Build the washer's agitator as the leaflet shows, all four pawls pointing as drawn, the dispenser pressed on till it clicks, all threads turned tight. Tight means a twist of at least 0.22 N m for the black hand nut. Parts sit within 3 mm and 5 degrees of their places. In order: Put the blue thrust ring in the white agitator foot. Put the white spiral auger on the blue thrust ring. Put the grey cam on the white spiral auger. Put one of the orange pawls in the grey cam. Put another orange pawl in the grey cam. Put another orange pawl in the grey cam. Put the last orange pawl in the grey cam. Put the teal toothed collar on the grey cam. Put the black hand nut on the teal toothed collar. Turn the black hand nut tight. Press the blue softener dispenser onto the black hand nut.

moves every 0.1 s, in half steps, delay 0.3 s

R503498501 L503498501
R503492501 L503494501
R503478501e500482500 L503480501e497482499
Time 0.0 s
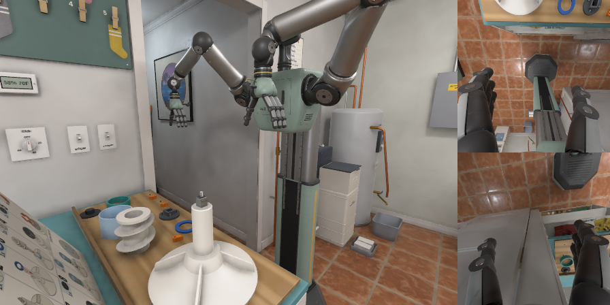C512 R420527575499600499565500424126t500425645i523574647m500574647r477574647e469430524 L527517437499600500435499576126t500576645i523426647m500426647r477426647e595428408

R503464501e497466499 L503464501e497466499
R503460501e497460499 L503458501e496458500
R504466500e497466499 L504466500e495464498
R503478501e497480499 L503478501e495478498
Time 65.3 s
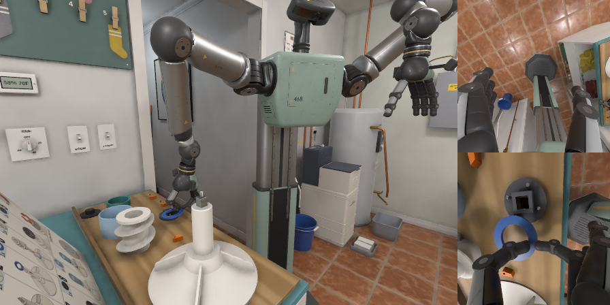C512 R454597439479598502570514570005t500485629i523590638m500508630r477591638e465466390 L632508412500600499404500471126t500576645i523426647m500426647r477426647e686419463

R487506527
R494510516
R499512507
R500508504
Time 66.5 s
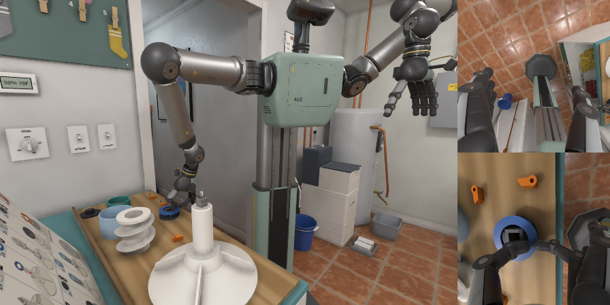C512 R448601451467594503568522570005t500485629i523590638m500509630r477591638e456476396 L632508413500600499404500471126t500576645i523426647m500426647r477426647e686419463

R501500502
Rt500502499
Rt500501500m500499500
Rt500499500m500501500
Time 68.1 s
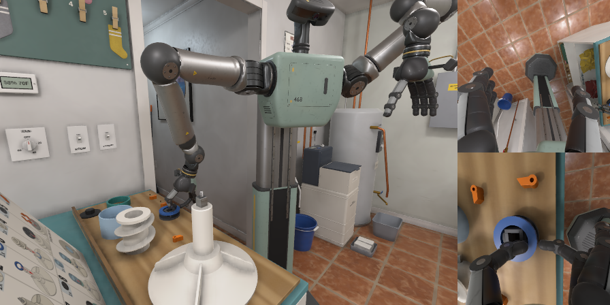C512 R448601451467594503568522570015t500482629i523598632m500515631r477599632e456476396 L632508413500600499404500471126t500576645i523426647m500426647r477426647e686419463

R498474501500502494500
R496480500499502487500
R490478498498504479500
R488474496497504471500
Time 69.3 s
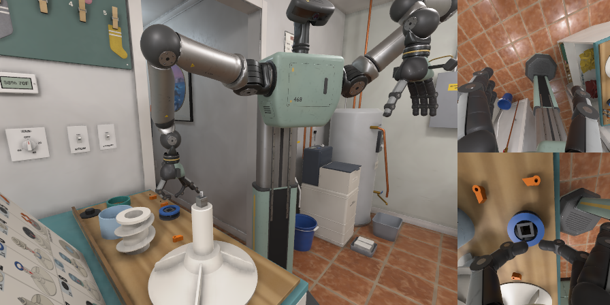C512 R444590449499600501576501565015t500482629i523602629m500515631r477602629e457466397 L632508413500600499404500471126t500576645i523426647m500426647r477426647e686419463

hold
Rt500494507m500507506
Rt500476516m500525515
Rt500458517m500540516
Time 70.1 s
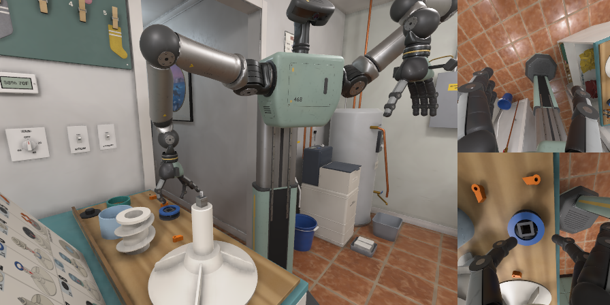C512 R444590448500600500576500565074t500454647i523602629m500547648r477602629e456466397 L632508413500600499404500471126t500576645i523426647m500426647r477426647e686419463

hold
Rt500501499m500499499
R499500503494500496500t500505500m500495500
R497500503490500491500t500508500m500492500
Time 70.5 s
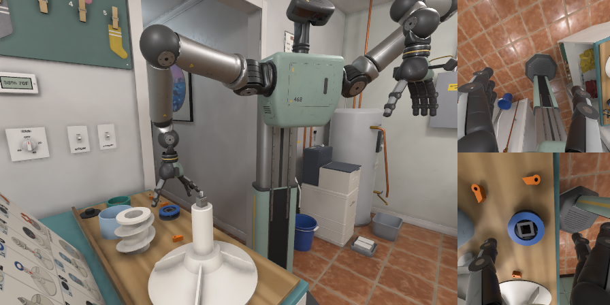C512 R444590448500600500576500565126t500425645i523602629m500574647r477602629e456466397 L632508413500600499404500471126t500576645i523426647m500426647r477426647e686419463

R493502505482502484500t500509500m500491500
R491504504476502480500t500510500m500490500
R490504506475502476500t500508499m500490499
R490504506473502477500t500507499m500496499
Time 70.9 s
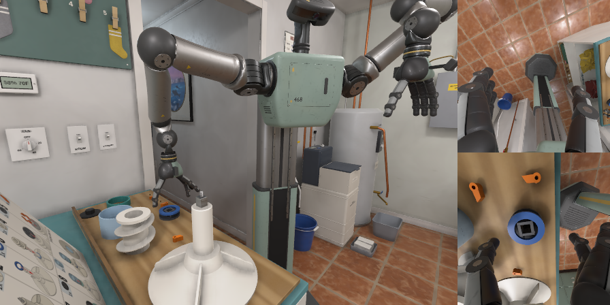C512 R443590448505600495576500565117t500431646i523602629m500567647r477602629e454467400 L632508412500600499404500471126t500576645i523426647m500426647r477426647e686419463

R492506506472502475500m500496500
R491506504473502477500t500498501i500499501m500494501r500499501
R491504504473502477500t500496500i500500499m500498500r500501500
R492504506474502479500t500500499
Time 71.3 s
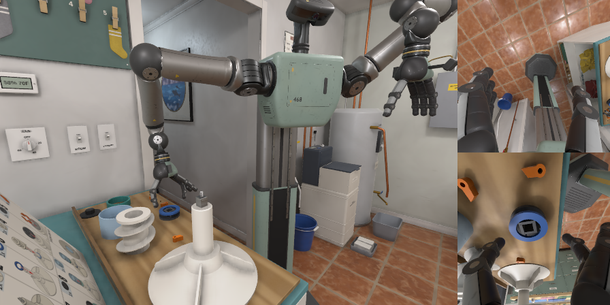C512 R441591448522594476577499564098t500441645i523602629m500557646r477602629e442472414 L631508413500600499404500471126t500576645i523426647m500426647r477426647e686419463

R493504505480502483500t500502500i500501499m500501500
R497502503486502488500t500506500i500499501m500494500r500498502
R499500503491502495500t500503500i500501500m500501500r500501499
hold
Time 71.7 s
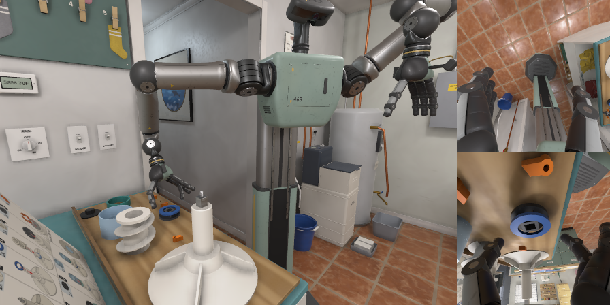C512 R439593448537583458578498563097t500440645i523602629m500554647r477603629e433479432 L632508413500600499404499471126t500576645i523426647m500426647r477426647e686419463

hold
R503498501500500500500
hold
hold
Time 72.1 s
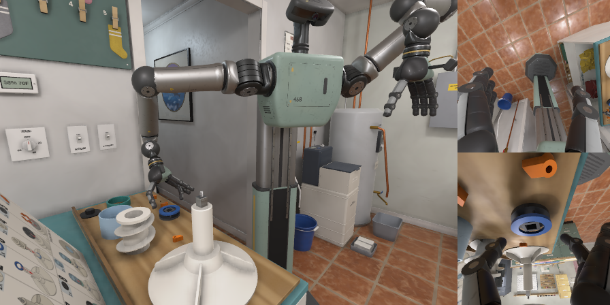C512 R439593448539579453578498562093t500443645i523603629m500554647r477601630e431482438 L632508413500600499404500471126t500576645i523426647m500426647r477426647e686420463

hold
hold
hold
R500504500500494500500
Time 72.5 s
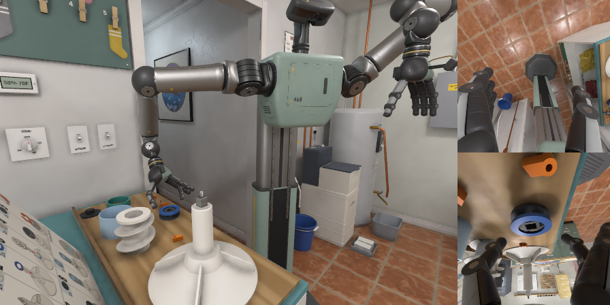C512 R439593448539579453578498562094t500443645i523603629m500555647r477601630e431482438 L632508413500600499404500471126t500576645i523426647m500426647r477426647e686419463

R499512498500488500500
R498516496500484500500
R498520496500484500500
R499522498500490500500
R501524502
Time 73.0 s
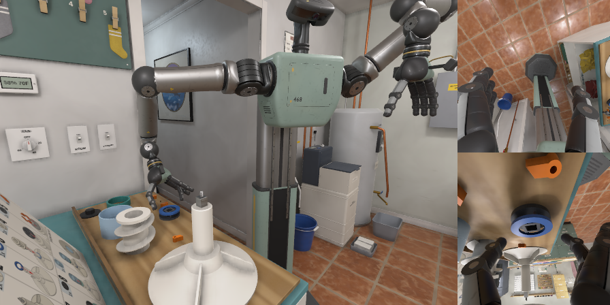C512 R439594448541579455575498566094t500443645i523603629m500555647r477601630e431482439 L632508413500600499404500471126t500576645i523426647m500426647r477426647e686419463

R501514502
hold
hold
Rt500501500m500498500r500501499
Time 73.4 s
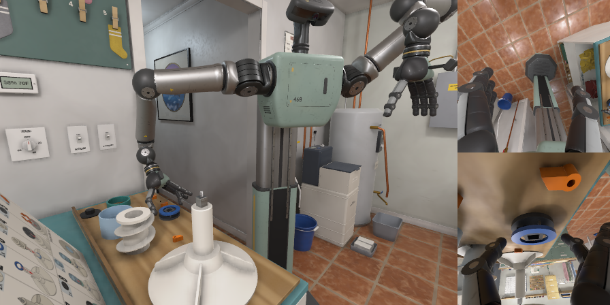C512 R439599447545579459570497571094t500443645i523603629m500555647r477601630e431484441 L632508412500600499404500471126t500576645i523426647m500426647r477426647e686419463

Rt500504500m500495500
R502500504
Rt500504500m500495500
Rt500503500m500495500
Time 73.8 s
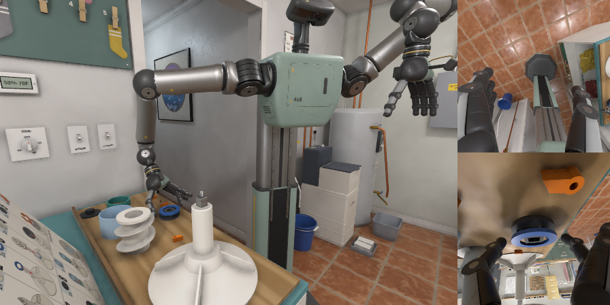C512 R439600447545579459570497571093t500443645i523603629m500555647r477601630e431484441 L632508413500600499404500471126t500576645i523426647m500426647r477426647e686419463

Rm500495500
Rt500503500m500495500
Rt500504500m500495500
R501498502t500504500m500495500
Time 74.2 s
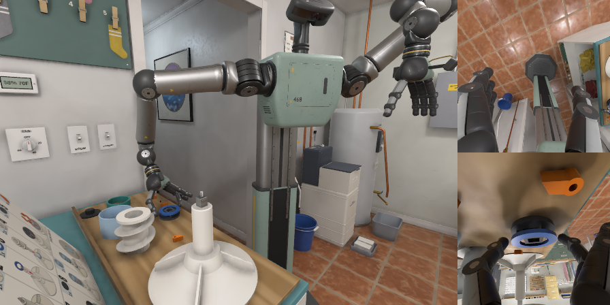C512 R439600447545579459570497571083t500447645i523603629m500548647r477601631e431484441 L632508413500600499404500471126t500576645i523426647m500426647r477426647e686419463

Rt500504500m500495500
Rt500504500m500495500
Rt500504500m500501500
Rt500501500m500496500
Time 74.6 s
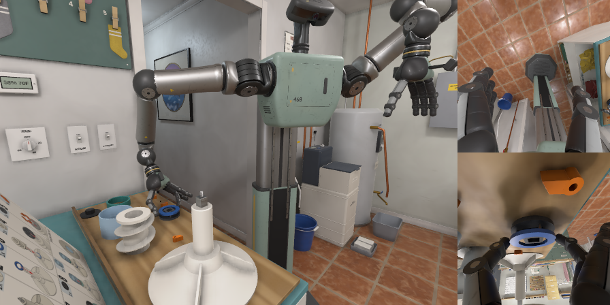C512 R439600447545579459570497571075t500450645i523603629m500543647r477601631e431484441 L632508413500600499404500471126t500576645i523426647m500426647r477426647e686419463

Rt500506500i500497502m500488499r500499500
Rt500511499i500494505m500479497r500496503
Rt500513499i500494505m500479496r500494505
Rt500515499i500494505m500478496r500495504
Rt500515499i500494505r500496503
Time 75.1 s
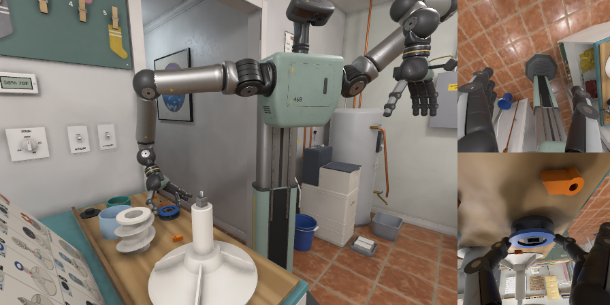C512 R439600447545579459570497571070t500453645i523601631m500540647r477599633e431484441 L632508413500600499404500471126t500576645i523426647m500426647r477426647e686419463

Ri500493505
Ri500493505r500497502
hold
Ri500496503
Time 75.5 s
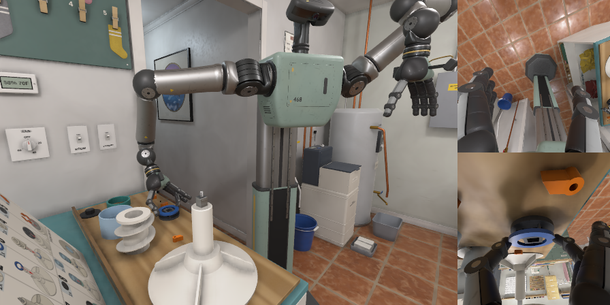C512 R439600447545579459570497571068t500453645i523594636m500539646r477592638e431484441 L632508413500600499404500471126t500576645i523426647m500426647r477426647e686419463

hold
Ri500499500r500499501
R501494502i500501499
R501492502
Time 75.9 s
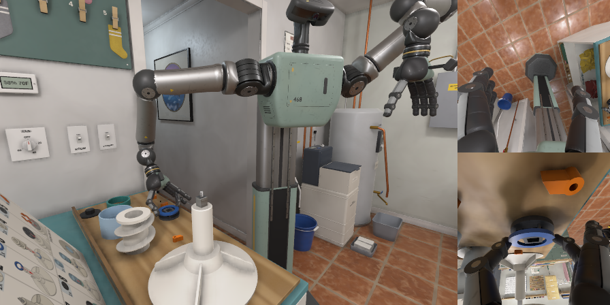C512 R439600447545579459570497571068t500453645i523588641m500539646r477589640e431484441 L632508413500600499404500471126t500576645i523426647m500426647r477426647e686419463

R502488504
R502486504
R503484501
R503484501
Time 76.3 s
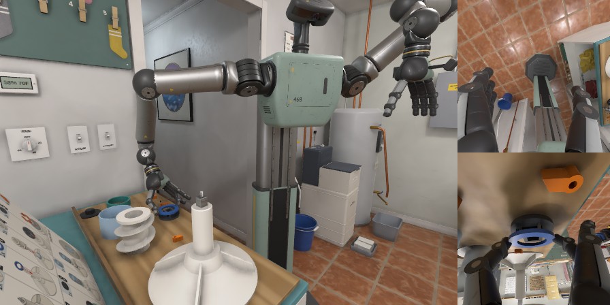C512 R439599447545579459570497571068t500453645i523584643m500539646r477587641e431484441 L632508413500600499404500471126t500576645i523426647m500426647r477426647e686419463

R501486502
R502492504
R502496504
hold
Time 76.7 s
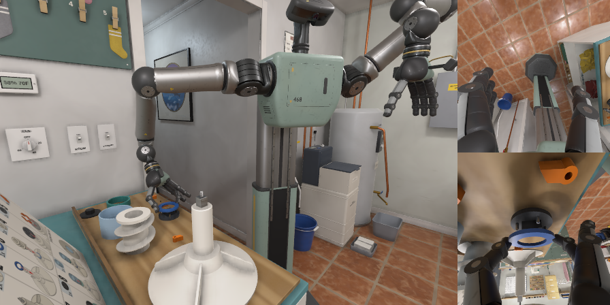C512 R439596447545579459570497571068t500453645i523584643m500539646r477587641e431483439 L632508413500600499404500471126t500576645i523426647m500426647r477426647e686419463

hold
hold
R505482496500498500500
R511468485
R524458464500496500500
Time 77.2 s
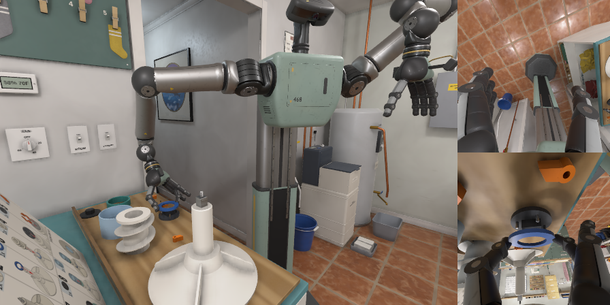C512 R439596447545579459570497571068t500453645i523584643m500539646r477587641e431482438 L632508413500600499404500471126t500576645i523426647m500426647r477426647e686419463

R536452446500494500500e523456436 Le499498498
R541446433500492500500e530440433
R541444428499492498500e533428439
R541442428500490500500e536416452
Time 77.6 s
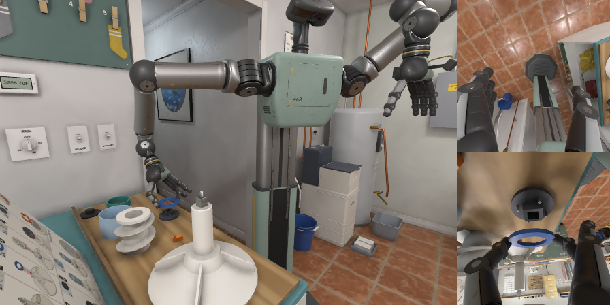C512 R442589441546579460568497573068t500453645i523584643m500539646r477587641e433479431 L632508413500600499404500471126t500576645i523426647m500426647r477426647e686419463

R540442431500490500500e539408464
R542440430497492499500e544418464
R542440430499492498500
R541442428500492500500
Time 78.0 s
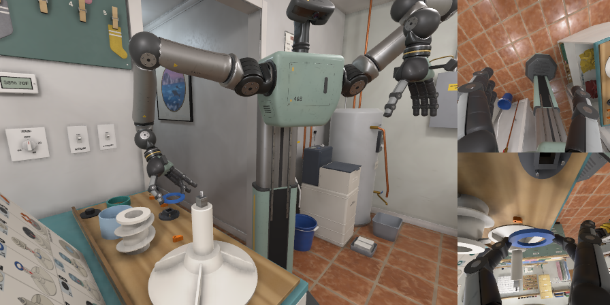C512 R451577425548580463564497577068t500453645i523584643m500539646r477587641e441463418 L632508412500600499404500471126t500576645i523426647m500426647r477426647e686419463

R543444426500492500500
R544442425500492500500
R543442428500492500500
R542442430499490498500
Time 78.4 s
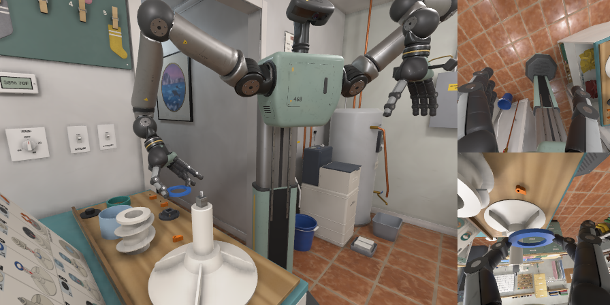C512 R459564409550580466559498581068t500453645i523584643m500539646r477587641e452447409 L632508413500600499404500471126t500576645i523426647m500426647r477426647e686419463

R543442432499490498500
R543442428497490499500
R545450427500490500500
R545468422500492500500
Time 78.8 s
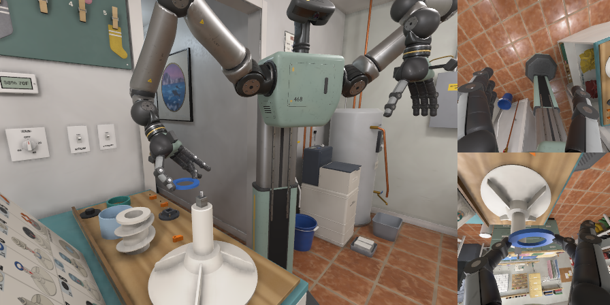C512 R468552393553579469553497584068t500453645i523584643m500539646r477587641e466434402 L632508412500600499404500471126t500576645i523426647m500426647r477426647e686419463

R545490422498494501500e533488491
R537512439497496499500e515508485
R524526459e510526472
R512536482500498500500
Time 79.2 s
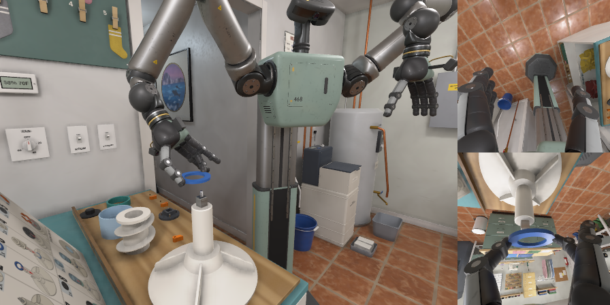C512 R478544376554580473548497588068t500453645i523584643m500539646r477587641e480426400 L632508413500600499404500471126t500576645i523426647m500426647r477426647e686419463

R503536497
R499522503
hold
hold
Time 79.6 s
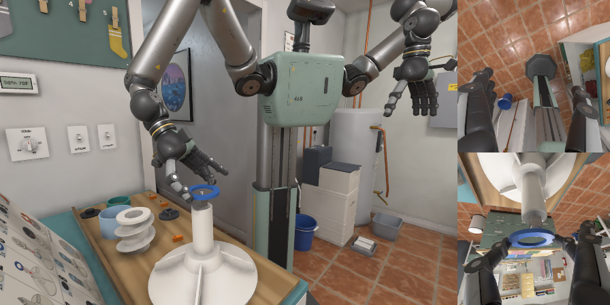C512 R483550368555579474545497589068t500453645i523584643m500539646r477587641e482430395 L632508412500600499404500471126t500576645i523426647m500426647r477426647e686419463

hold
R503498503
hold
hold
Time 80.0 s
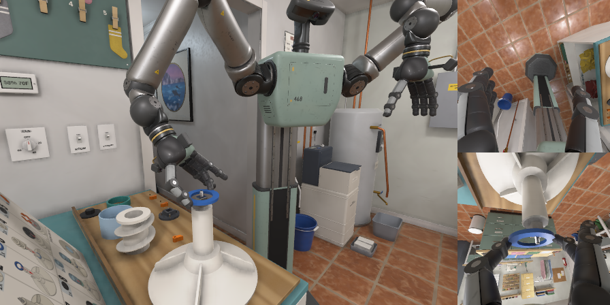C512 R482552368555579474546497589068t500453645i523584643m500539646r477587641e481432394 L632508413500600499404500471126t500576645i523426647m500426647r477426647e686419463

hold
hold
hold
hold
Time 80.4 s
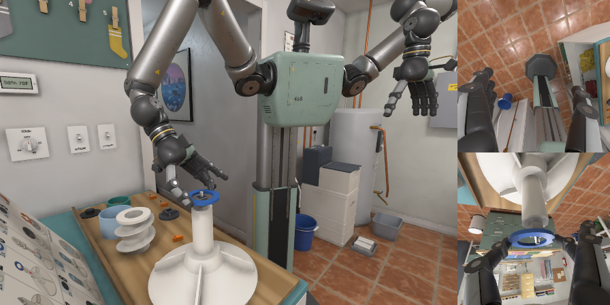C512 R482552368555579474546497589068t500453645i523584643m500539646r477587641e481432394 L632508412500600499404500471126t500576645i523426647m500426647r477426647e686419463

R502496504
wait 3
R500506511
R497516519
R495520519
R496518512
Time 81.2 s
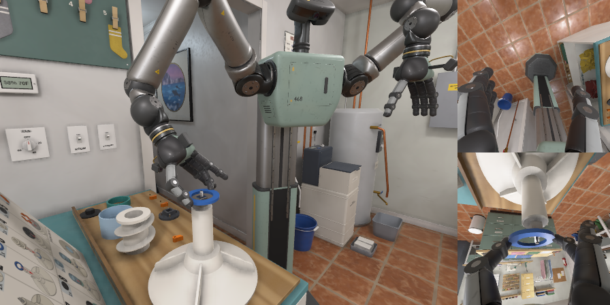C512 R482552368555579474546497589068t500453645i523584643m500539646r477587641e481432394 L632508413500600499404500471126t500576645i523426647m500426647r477426647e686419463

R499516507
R500518504
R502520504
R502524504
